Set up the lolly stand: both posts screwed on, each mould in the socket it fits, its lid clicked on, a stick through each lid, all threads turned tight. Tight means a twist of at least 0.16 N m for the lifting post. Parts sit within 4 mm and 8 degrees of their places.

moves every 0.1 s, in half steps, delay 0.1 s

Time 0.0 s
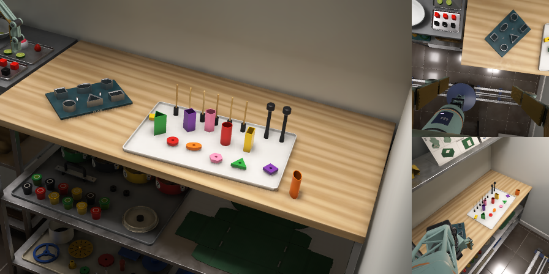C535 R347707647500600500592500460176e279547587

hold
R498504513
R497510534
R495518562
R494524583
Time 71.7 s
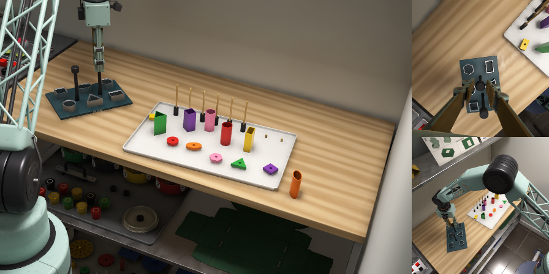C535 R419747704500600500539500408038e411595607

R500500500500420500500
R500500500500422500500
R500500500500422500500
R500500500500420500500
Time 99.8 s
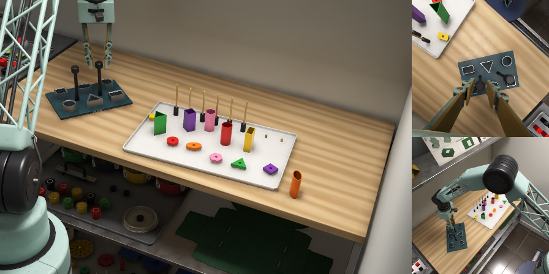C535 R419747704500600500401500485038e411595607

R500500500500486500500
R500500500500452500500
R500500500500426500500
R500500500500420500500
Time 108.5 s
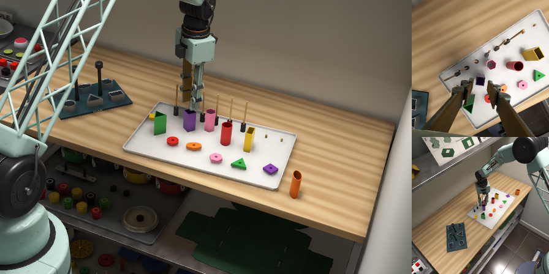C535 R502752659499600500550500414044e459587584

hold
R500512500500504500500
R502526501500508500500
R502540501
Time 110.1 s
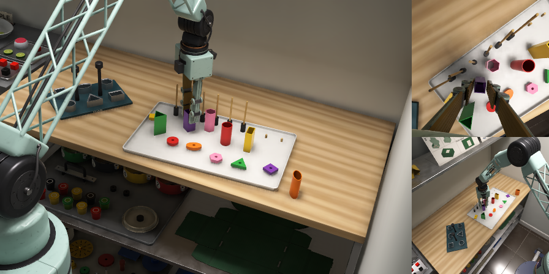C535 R502766659500600500546500411034e462594590

hold
hold
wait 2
R498476499
R493450501
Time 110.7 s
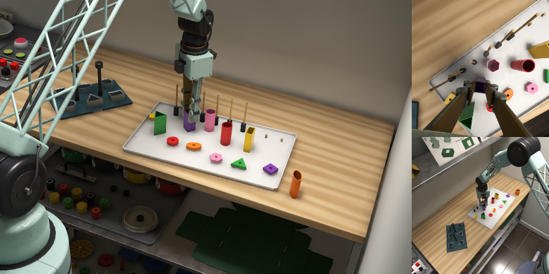C535 R502766659500600500546500411030e462594590

R473426505
R451422510
R428428517497498501500
R417440523
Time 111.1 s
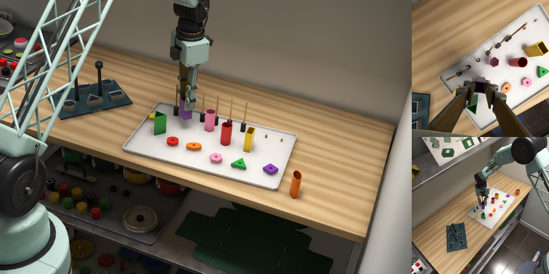C535 R497752660501600501546500411030e456585585

R409452530
R404458530
R403464532
R403468532
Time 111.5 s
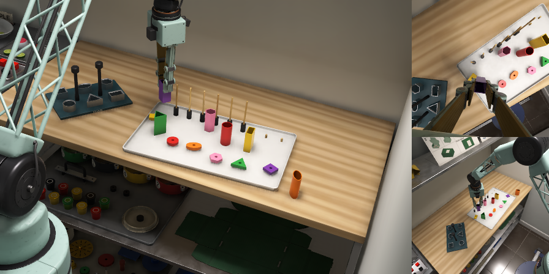C535 R477740666502600500547499412030e442578583

R402468534500498504500
R402468534
R402470534
R402472534
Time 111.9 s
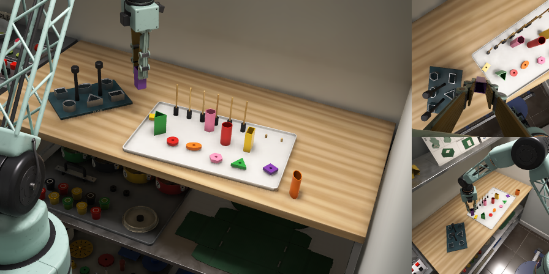C535 R453732674501600500548499412030e427575584

R402472534
R402470536501498503500
R403470537
R403472537
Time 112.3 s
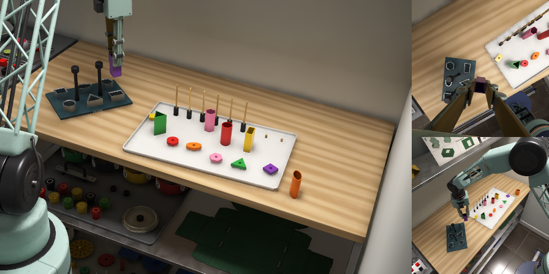C535 R434727680501600500548499412030e418574585

R402476536
R402480536
R402492536
R402506536501498503500
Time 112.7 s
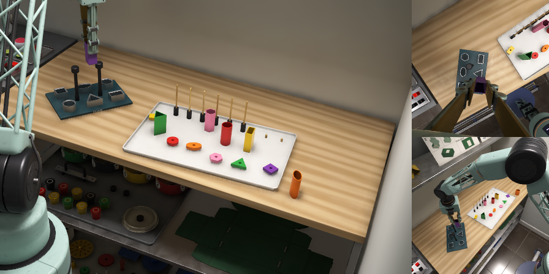C535 R413721688501600500548499413030e407575587

R404528535
R412546532
R431564525
R451572519
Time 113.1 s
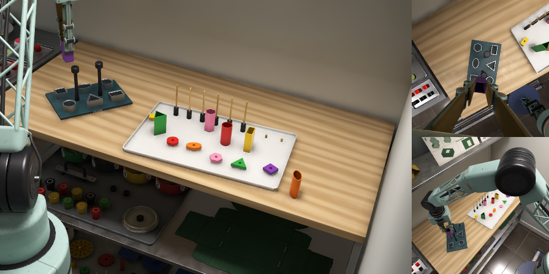C535 R392726695501600499549498413030e396581594

R471574511
R487570505
R497558501
R500548500
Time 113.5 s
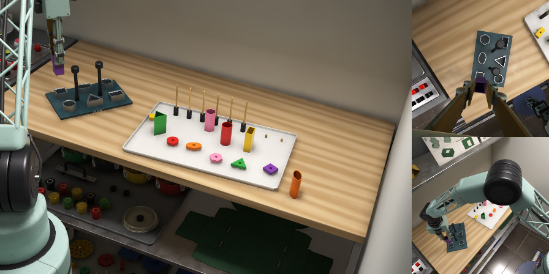C535 R384741698501600499549499413030e392589602

R500536500
R500526500
R500512500
R500504500
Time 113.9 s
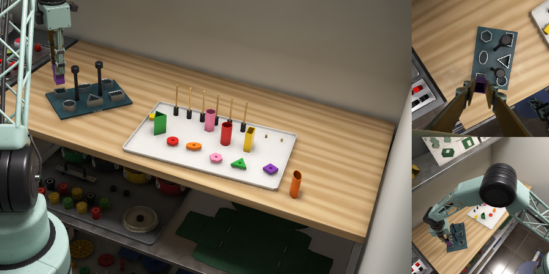C535 R384750698500600500549500413030e392592605

hold
hold
R502514501
R502528501500502500500
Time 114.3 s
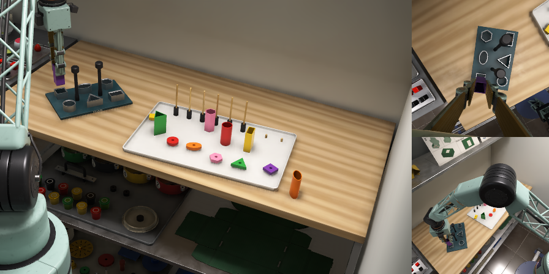C535 R384750698500600500549500413030e392593605

R502536501
R500534500
R500536500
R500538500
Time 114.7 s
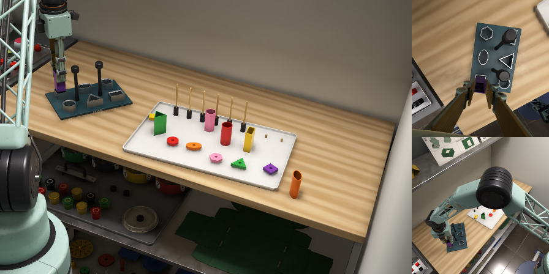C535 R384758698500600500548500413030e392596608

R500530500
R498520499
R499510497
hold
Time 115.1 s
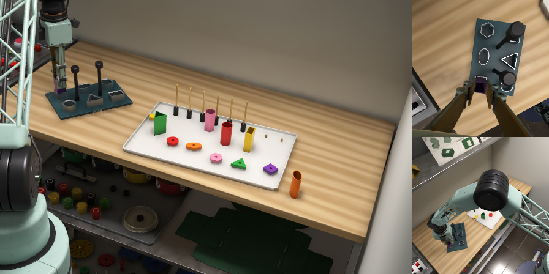C535 R384764698500600500548500413030e391599611

R500502500
hold
R500502500500500500511
hold
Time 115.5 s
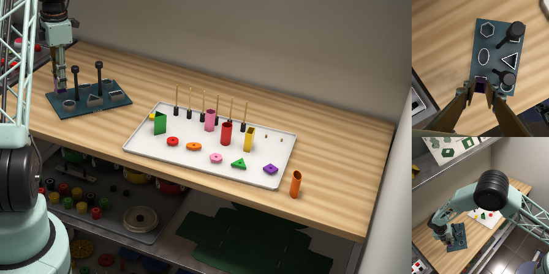C535 R384764698500600500548500413030e391599611

hold
hold
hold
hold
hold
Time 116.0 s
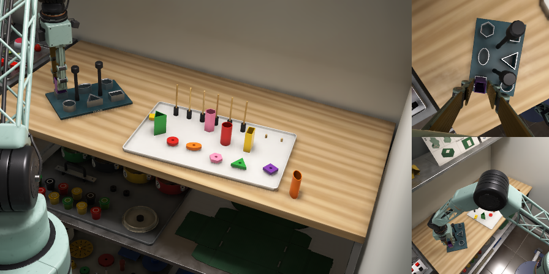C535 R384764698500600500549500413041e391599611

R500472500
R501442498
R508412493
R518404484
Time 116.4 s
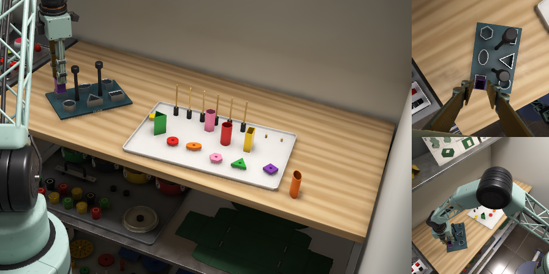C535 R385756697500600501549501413041e392596608

R537406469
R554418455
R574440446497494501500
R583458441496488500500
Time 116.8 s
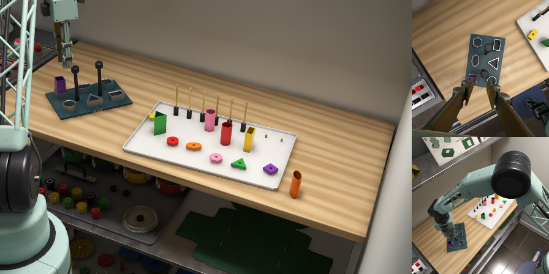C535 R394737690500600502549502413041e396583596

R591474439496486498500
R594484440496486498500
R597490439496484498500
R598496442496484498500
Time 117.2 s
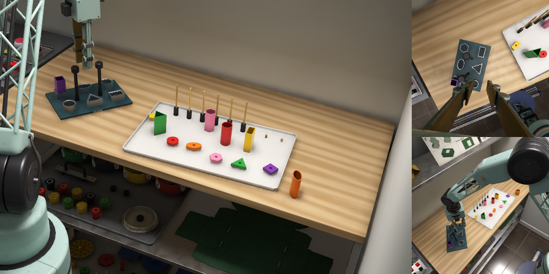C535 R413731677499600502558502419041e407573585

R598500442496484498500
R599504445497484496500
R600506443497484496500
R598506442497486496500
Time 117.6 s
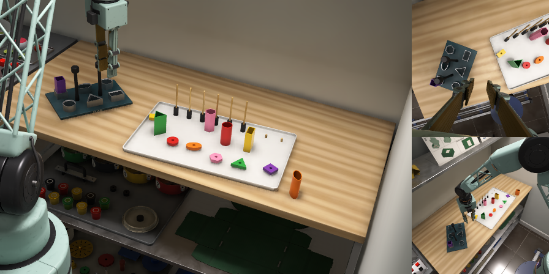C535 R435731665499600501568502426041e418569577

R599506445497486496500
R599508445497484496500
R600508443497484496500
R600510443497484496500
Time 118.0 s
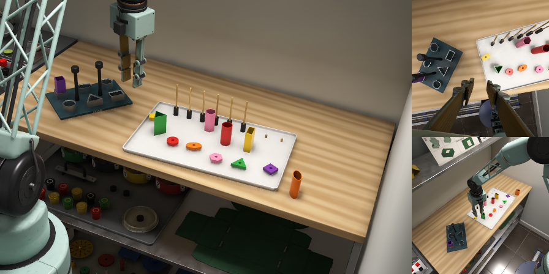C535 R456732653499600501576502435041e429566571

R599508445497484496500
R599510445497486496500
R599508445497486496500
R599508445497484496500
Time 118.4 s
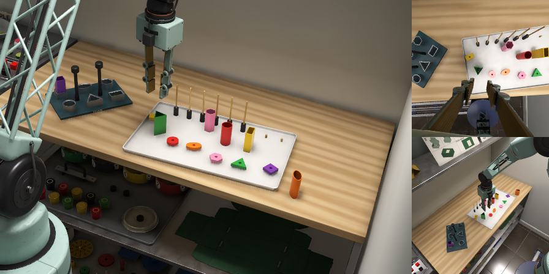C535 R477734641499600501583502444041e440566566

R599508445497484496500
R599508445499484497500
R599506445499486497500
R600506443497486496500
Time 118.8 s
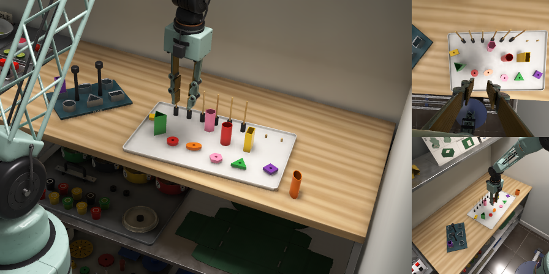C535 R499735629498600501589502455041e451566560

R600506443498484495500
R599506445498484495500
R597504444497486496500
R599504445497486496500
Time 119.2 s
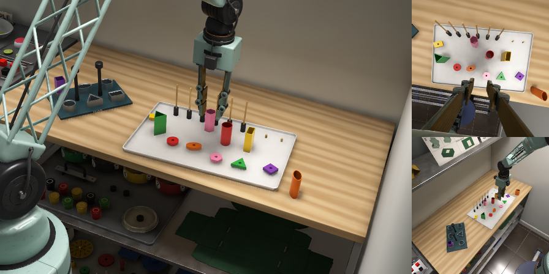C535 R520736617499600501594502465041e463568554

R600504443499484497500
R598506442499484497500
R600506443498484495500
R599506445498486495500
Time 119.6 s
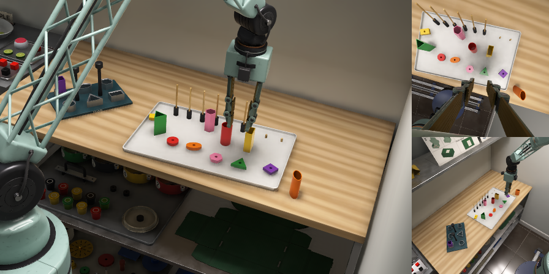C535 R541736605498600501597502477041e475571549

R597508444497486496500
R600512443497484496500
R597516444500484496500
R594522445500486496500
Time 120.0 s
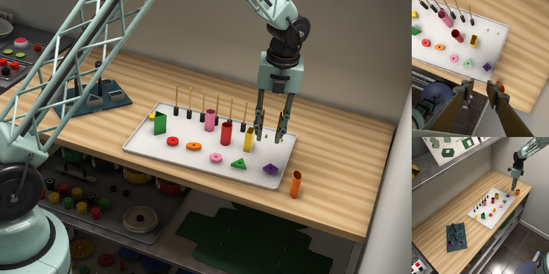C535 R563738593498600500599502488041e487576543

R587532450499486497500
R577544459497486496500
R556550469498490495500
R535548481
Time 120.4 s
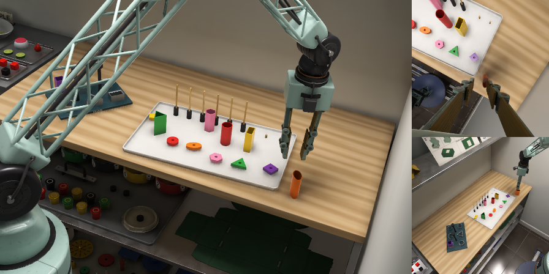C535 R580745582498600500600502499041e501584539

R517540492
R507530499
R500514500
R500504500
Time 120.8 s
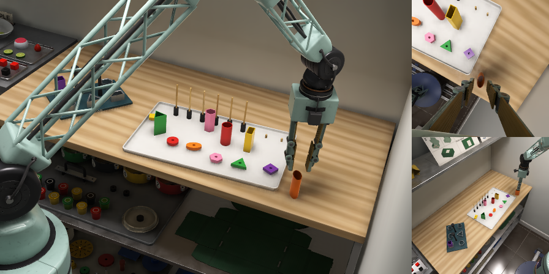C535 R584753581499600500600501500041e506590540

hold
hold
R500522500500498500500
R500544500
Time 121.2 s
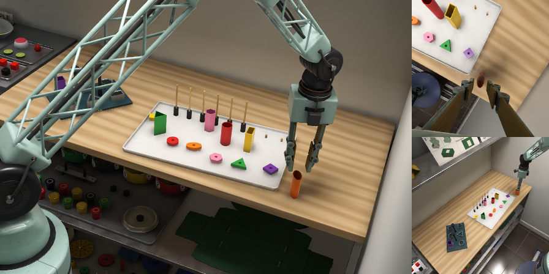C535 R584753581500600500600500500041e506589540

R502558501
R499552502
R500540500501498498500
R500524500
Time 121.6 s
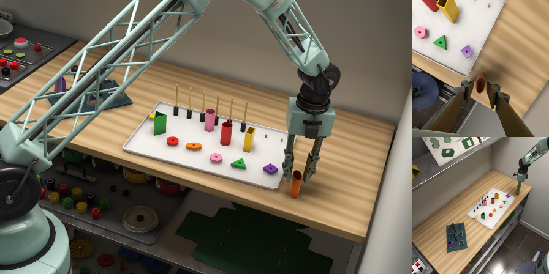C535 R584765581500600500600500501041e511595542

R498508499
hold
hold
R500500500500500500460
hold
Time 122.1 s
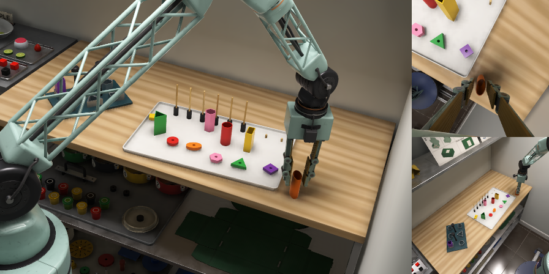C535 R584767581500600500600500501041e512597543

hold
hold
hold
hold
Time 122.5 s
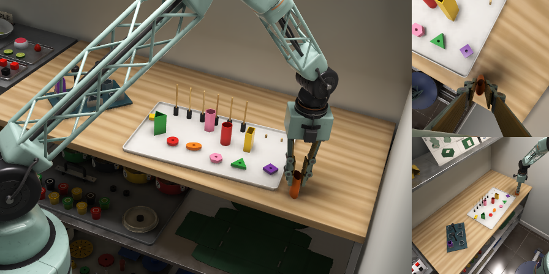C535 R584767581500600500600500501026e512597543

hold
hold
R500472500
R496444505
R474424519500506500500
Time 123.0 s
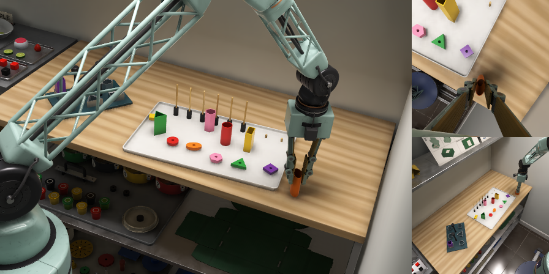C535 R583763581500600500600500501025e511595542

R453424535499512502500
R431436549499514502500
R420452558499514502500
R414466561498516504500
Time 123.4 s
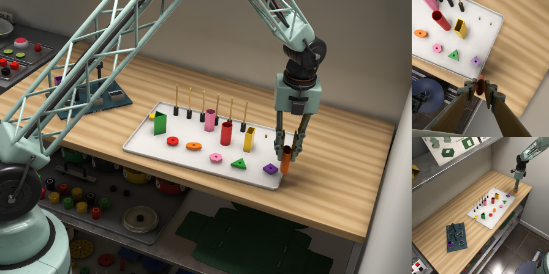C535 R570747591502600500600498491025e495582544

R411470562500516504500
R410474564501516503500
R409474563501516503500
R410476566500516504500
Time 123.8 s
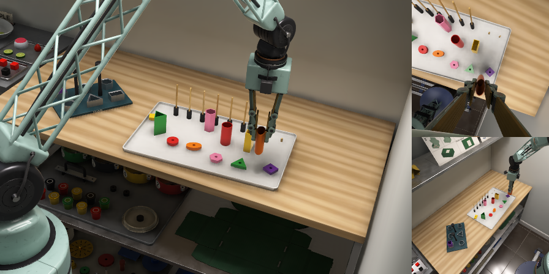C535 R553742603502600500598498480025e485577549

R410480566502516505500
R410484566502516505500
R409482563501516503500
R409484563501516503500
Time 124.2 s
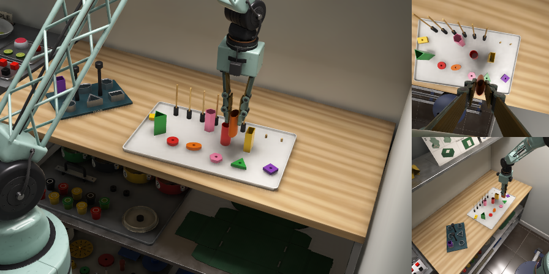C535 R533737617501600500595499468025e473573554

R408486565501516503500
R408486565503516504500
R408486565502516505500
R410486566503514504500
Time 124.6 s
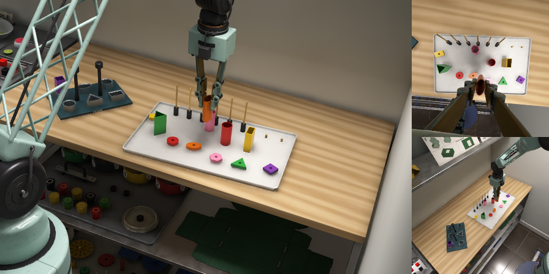C535 R513734630502600500590498457025e460570560

R410486566501514503500
R408484565501516503500
R410484566503516504500
R410482566503516504500
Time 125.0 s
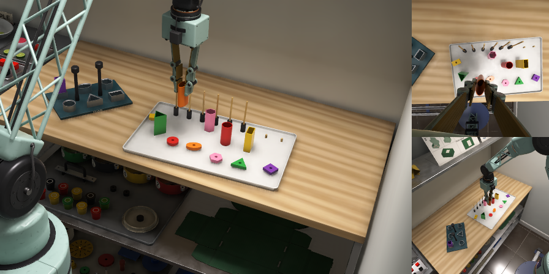C535 R493730644502600499584498446025e449569566

R410480564503516504500
R412480565501516503500
R411480567501516503500
R411482567501516503500
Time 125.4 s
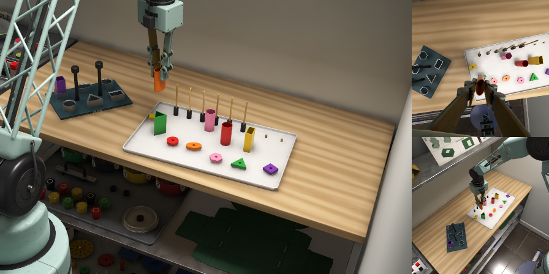C535 R473726658502600499577498436025e438569571

R411482567503516504500
R411484567503516504500
R410484566503516504500
R410486566503516504500
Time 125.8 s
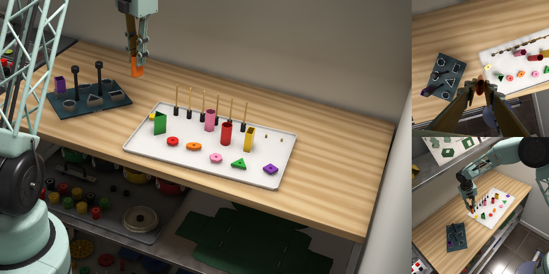C535 R454722673501600499569499427025e428571578

R410488566503516504500
R411494569501516503500
R411498569501514503500
R410508566504514502500
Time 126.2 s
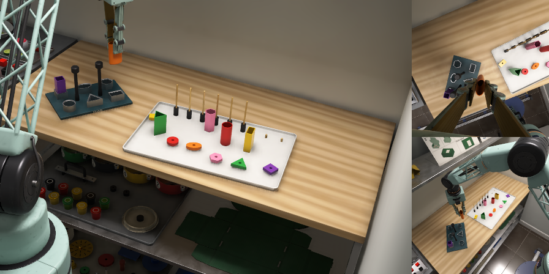C535 R434719687501600499559499419025e419575586

R410516564504516502500
R413528563504514502500
R419544559504512502500
R431562549
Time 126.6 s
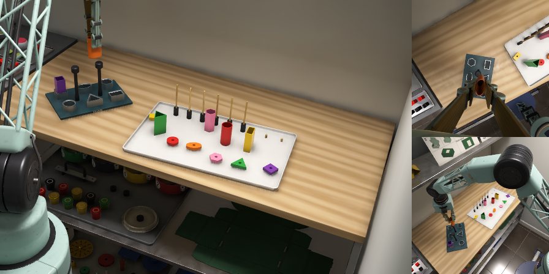C535 R414723701501600499550498413025e409583596

R446572539
R467578524
R483574512
R496564505
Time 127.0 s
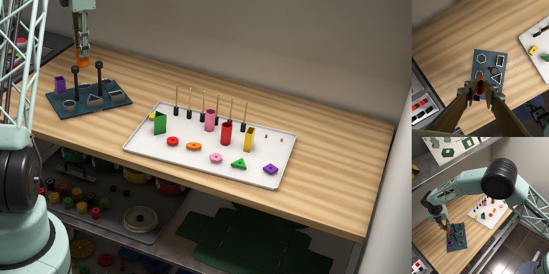C535 R403739708501600499548499412025e402593606

R502554501
R503540499
R500528500
R500514500
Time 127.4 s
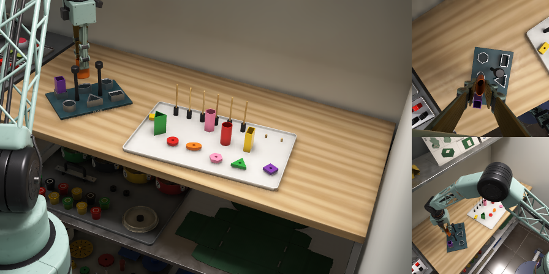C535 R403749708500600500548500412025e403598610

hold
hold
R500514500500498500500
R500528500500496500500
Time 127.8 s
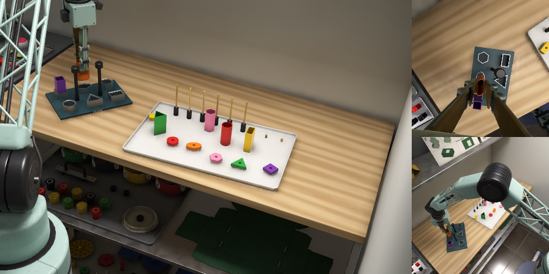C535 R403751708500600501548500413025e403599611

R502536501
R500534500
R500536500
R500536500500500500500
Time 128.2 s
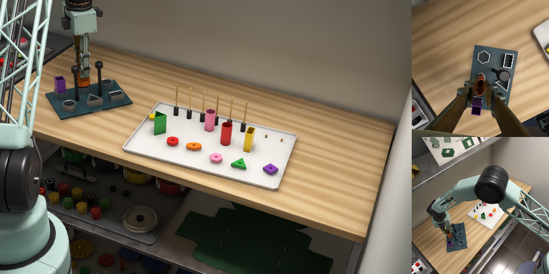C535 R403758708500600500550500413025e403602614

R500528500
R500522500
hold
R500502500
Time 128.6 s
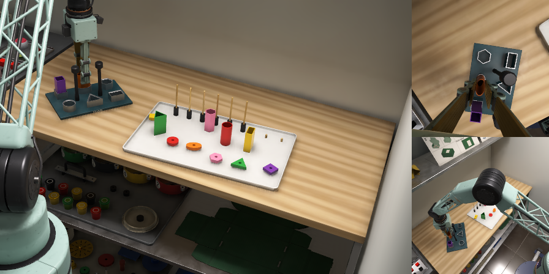C535 R404764709500600500550500413026e403606616

hold
hold
R500500500500500500511
hold
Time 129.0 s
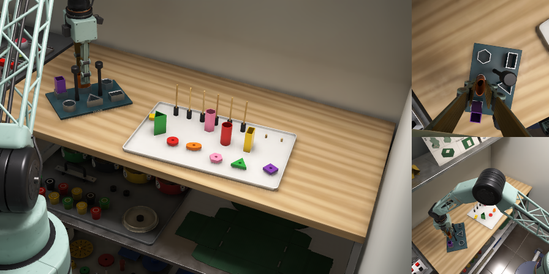C535 R403764709500600500550500413026e403606616

hold
hold
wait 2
R500476500
R501448498
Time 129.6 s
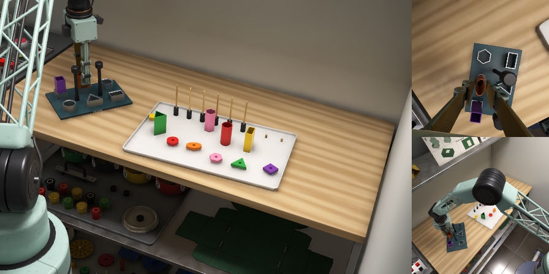C535 R404764709500600500550500413037e403606616

R506420492
R514408484
R530408470
R545418459497500501515
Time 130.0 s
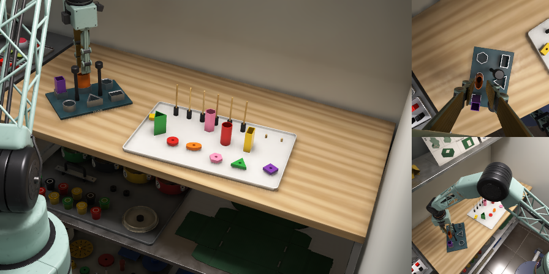C535 R405749707500600501550501413037e403597609

R563438450497498501500
R576452447497494501500
R585468445498492499500
R591482447496492498500
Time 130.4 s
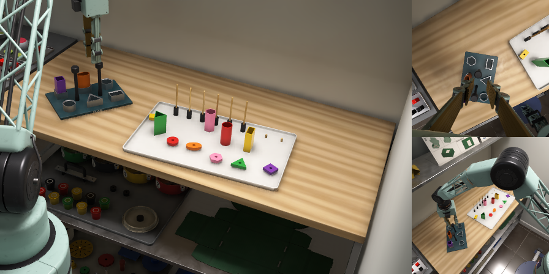C535 R418734697500600502552502414047e410584597

R594490449496492498500
R597496453496492498500
R597500453496492498500
R597504453498492499500
